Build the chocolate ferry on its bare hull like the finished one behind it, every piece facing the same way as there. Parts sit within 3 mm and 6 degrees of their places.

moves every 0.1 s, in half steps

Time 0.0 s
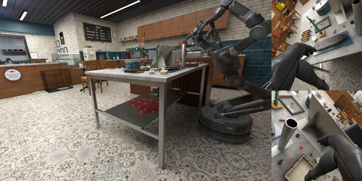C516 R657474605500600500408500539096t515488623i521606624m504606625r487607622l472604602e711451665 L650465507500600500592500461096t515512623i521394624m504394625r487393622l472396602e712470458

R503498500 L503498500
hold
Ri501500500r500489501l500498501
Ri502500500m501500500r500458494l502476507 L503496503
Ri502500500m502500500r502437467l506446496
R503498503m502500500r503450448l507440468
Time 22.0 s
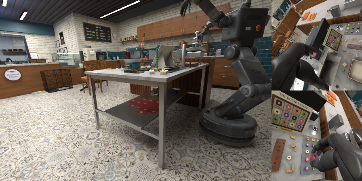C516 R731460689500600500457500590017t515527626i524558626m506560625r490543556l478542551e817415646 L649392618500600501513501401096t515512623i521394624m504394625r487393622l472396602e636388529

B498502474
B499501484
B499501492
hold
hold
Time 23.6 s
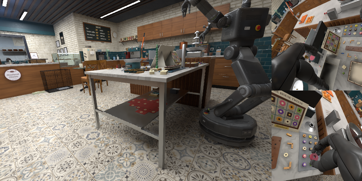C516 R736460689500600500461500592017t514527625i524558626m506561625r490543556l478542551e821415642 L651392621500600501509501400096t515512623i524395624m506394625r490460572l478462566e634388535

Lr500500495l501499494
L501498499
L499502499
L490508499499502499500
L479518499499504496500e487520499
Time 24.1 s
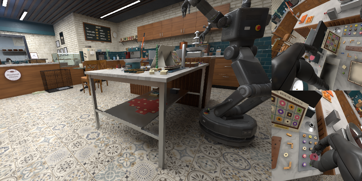C516 R736460689500600500461500592017t514527625i524558626m506561625r490543556l478542551e821415642 L650393621500600501508501400096t515512623i524395624m506394625r490460567l479461560e633389535

L466526500497506492500e483528497
L458538501496508490500e479538499
L453550502496512490500e476546499
L451562505496514487500e473556502
L451574508496518487500e470562507
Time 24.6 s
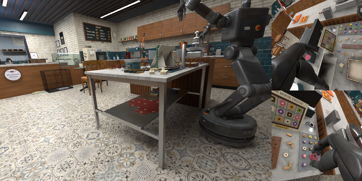C516 R735460689500600500461500592017t514527625i524558626m506561625r490543556l478542551e821415642 L639403622509600498500498400096t515512623i524395624m506394625r490460567l479461560e628398535

L455588512494522486500e470570513
L462600519496526485500e471576522
L473612524494530483500e472584532
L486618531496536485500e477582539
L502626538498540484500e481582546
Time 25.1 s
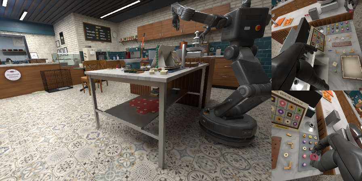C516 R735460689500600500461500592017t514527625i524558626m506561625r490543556l478542551e822415642 L630429626522597490476496403096t515512623i524395624m506394625r490460567l479461560e621418541

L522630544498544484500e487582554
L542630549500548486500e491584564
L557628553501552487500e498578574
L573624554504554490500e505566581
L588614552506556491500e513558585
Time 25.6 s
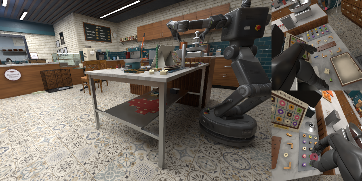C516 R736460689500600500461500592017t514527625i524558626m506561625r490543556l478542551e822415642 L640462639527594480438502422096t515512623i524395624m506394625r490460567l479461560e619437558

L598608548507558493500e520554589
L604596545508558494500e525542592
L604584540508556497500e531532591
L604574534507554498500e535520590
Rt503513497 L598564528508552500500e538512584
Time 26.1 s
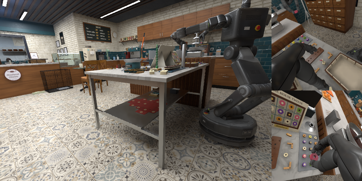C516 R736460689500600500461500592017t514527625i524558626m506561625r490543556l478542551e822415642 L665486650520594474408508461096t515512623i524395624m506394625r490460567l479461560e625447580

L588554524509548503500e539504580
L578546520507542504500e539498572
L567536517506538506500e539492566
L555528515504532507500e538488559
L545522511506528508500e533488549
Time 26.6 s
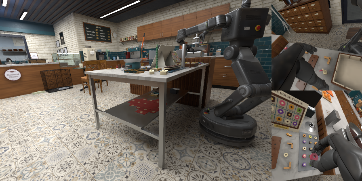C516 R736460689500600500461500592017t515527625i524559626m506561625r490543556l478542551e822415642 L682497656507596473400506497096t515512623i524395624m506394625r490460567l479461560e635446599

L535518509506524508500e529488539
L528514508504520507500e526490534
L520508505503514506500e520492525
L514504503501508504500e514494517
L508500500501504501500
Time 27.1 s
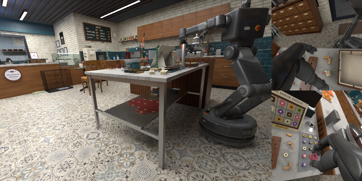C516 R736460689500600500461500592017t515527625i524559626m506561625r490543556l478542551e821415642 L688501659497597476401500512096t515512623i524395624m506394625r490460567l479461560e640444606

hold
hold
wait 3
L503496497
L503494497
hold
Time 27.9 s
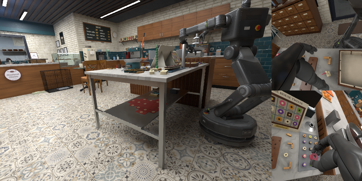C516 R736460689500600500461500592017t515527625i524559626m506561625r490543556l478542551e821415642 L689501659497597476401500513096t515512623i524395624m506394625r490460567l479461560e640444606

L503496497
hold
hold
L503508497t500495501i500508501m500505500
L503522497t500490501i500514501m500511500
L501542499t500489501i500514500m500512500
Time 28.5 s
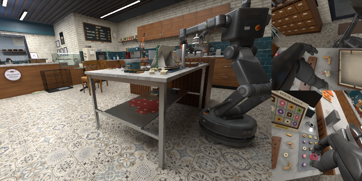C516 R736460689500600500461500592017t515527625i524559626m506561625r490543556l478542551e821415642 L689504659497597476401500513086t515505624i524406626m506402625r490460567l479461560e640445606

L501556499500502500500t500487500i500511500m500512500
L503560497t500488500i500512500m500512500
L503556497t500488500i500506500m500512500
L501542499t500494500i500505500m500505500e510514507
L501528499501500501500t500496500m500505500
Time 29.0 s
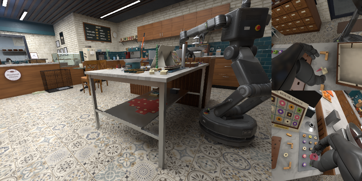C516 R736460689500600500461500592017t515527625i524559626m506561625r490543556l478542551e821415642 L689518659497597476401500514056t515489624i524419625m506417625r490460567l479461560e643451607

L503510497t500497500m500502500l500500499
Lt501484498i499508499m500509498r500500498l500500498
Rt501512497 Lt500499500i500501500m500501500r500500499l500500499
L501498499t500502500l500500501
Ll500500501
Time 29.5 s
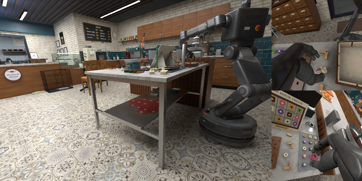C516 R736460689500600500461500592017t515527625i524558626m506561625r490543556l478542551e821415642 L689519659497597476401500514049t515485624i524421625m506421625r490460566l479461559e643451607

L501504499500498500500t500496500i500505500m500505500
L499514499500496500500t500495500i500505500m500505500
L499532499499494501500t500495500i500505500m500505500
L499550499t500496500i500505500m500505500
L501558499i500505500m500505500
